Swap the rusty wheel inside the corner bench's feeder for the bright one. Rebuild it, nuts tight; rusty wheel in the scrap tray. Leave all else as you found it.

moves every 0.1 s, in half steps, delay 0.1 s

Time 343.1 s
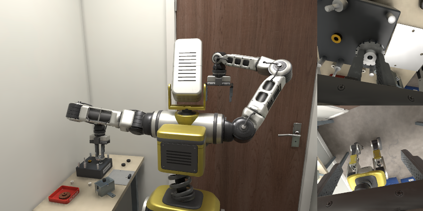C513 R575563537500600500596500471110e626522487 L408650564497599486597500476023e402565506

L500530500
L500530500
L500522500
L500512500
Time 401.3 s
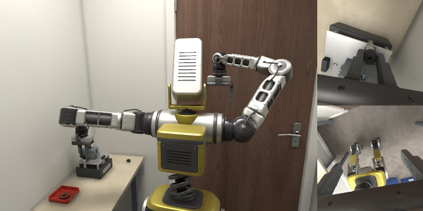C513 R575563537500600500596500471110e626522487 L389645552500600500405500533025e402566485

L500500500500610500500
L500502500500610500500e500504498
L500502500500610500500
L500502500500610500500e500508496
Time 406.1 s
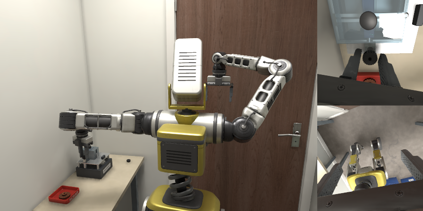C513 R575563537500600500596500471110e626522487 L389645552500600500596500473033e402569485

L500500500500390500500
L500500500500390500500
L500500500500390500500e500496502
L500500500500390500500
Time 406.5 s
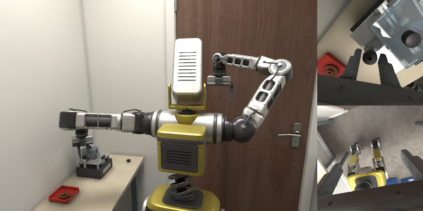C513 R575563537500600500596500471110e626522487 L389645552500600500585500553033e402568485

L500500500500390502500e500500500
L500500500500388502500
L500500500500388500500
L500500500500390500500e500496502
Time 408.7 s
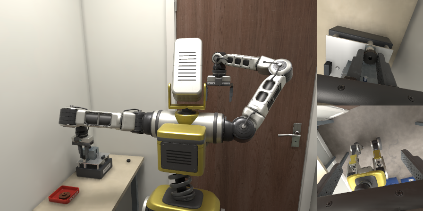C513 R575563537500600500596500471110e626522487 L389645552500600500406500533024e402565486

L500500500500610500500
L500500500500610500500
L500500500500610500500e500506496
L500500500500612500500
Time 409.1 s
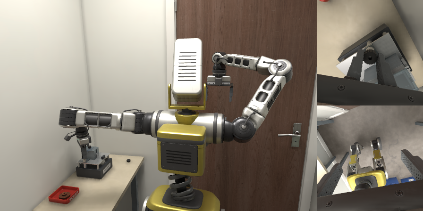C513 R575563537500600500596500471110e626522487 L389645552500600500460500592024e402566485

L500500500500612500500
L500500500500610500500e500508496
L500500502500610500500
L500500502500610500500
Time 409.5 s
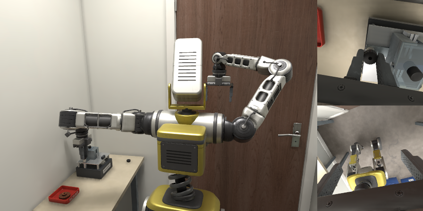C513 R575563537500600500596500471110e626522487 L389645552500600500542500591024e402568485

L500500502500612500500e500504498
L500500502500612500500
L500500502500610500500e500506498
L500500502500610500500
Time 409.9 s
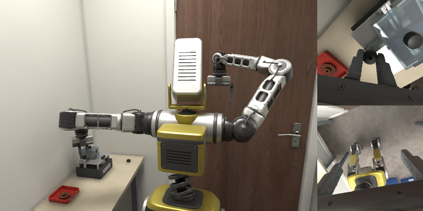C513 R575563537500600500596500471110e626522487 L389645552500600500598500520024e402569484

L500500502500612502500e500504498
L500500502500612502500
L500500502500610500500e500506498
L500500502500610500500
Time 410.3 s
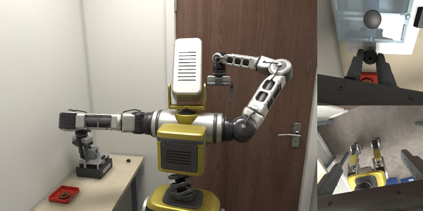C513 R575563537500600500596500471110e626522487 L388645552500600500580500440024e402569484

L502500502500612502500
L502500502500612502500e500504498
L502500502500610500500
L502500502500610500500e500506498
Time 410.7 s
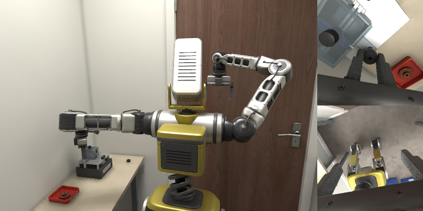C513 R575563537500600500596500471110e626522487 L388645552500600500510500400024e402570484

L502500502500612500500
L502500502500612500500
L502500500500610500500e500506498
L502500500500610500500
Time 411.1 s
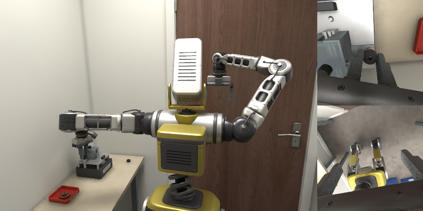C513 R575563537500600500596500471110e626522487 L388645552500600500440500420024e402570484

L502500500500604500500
L502500500500564500500
L502500500500522500500
hold
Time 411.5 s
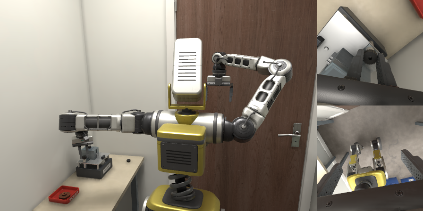C513 R575563537500600500596500471110e626522487 L389645552500600500406500467024e402570484

hold
L502500500500500500510
L502500500500500500508
hold
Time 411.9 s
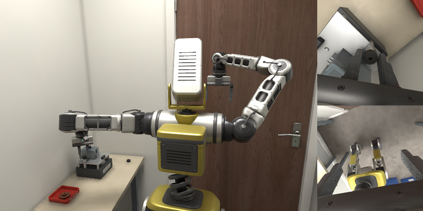C513 R575563537500600500596500471110e626522487 L389645552500600500405500468034e402570484

hold
L498500500500492500500e500506498
L498500500500454500500e500506498
L498500500500412500500
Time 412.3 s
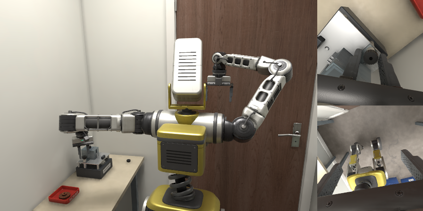C513 R575563537500600500596500471110e626522487 L389645552500600500408500461032e402571484

L500500500500392500500e500496502
L500500500500390500500
L500500500500390500500e500500500
L500500500500390500500
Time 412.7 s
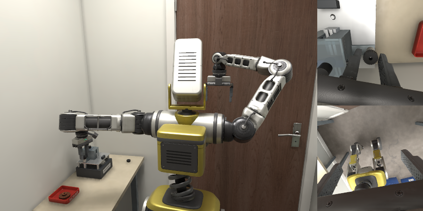C513 R575563537500600500596500471110e626522487 L389645552500600500463500407032e402570484

L500500500500390500500e500500500
L500500500500388500500
L500500500500388500500
L500500500500390500500e500498500
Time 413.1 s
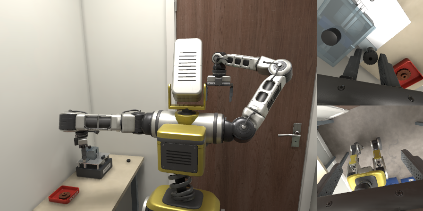C513 R575563537500600500596500471110e626522487 L389645552500600500545500411032e402570484

L500500500502390500500
L500500500502390500500
L500500500500390500500e500500500
L500500500500390500500
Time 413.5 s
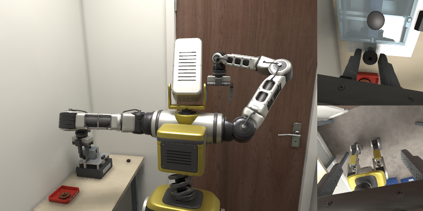C513 R575563537500600500596500471110e626522487 L389645552500600500599500483032e402569484

L500500500500390500500
L500500500500388500500e500500500
L500500500500388500500
L500500500500390500500
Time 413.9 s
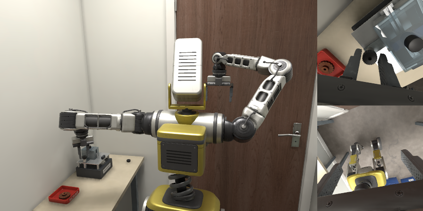C513 R575563537500600500596500471110e626522487 L389645552500600500578500562032e402569485

L500500500500390500500e500494502
L502500500500390500500
L500500500500390500500e500496502
L500500500500390500500
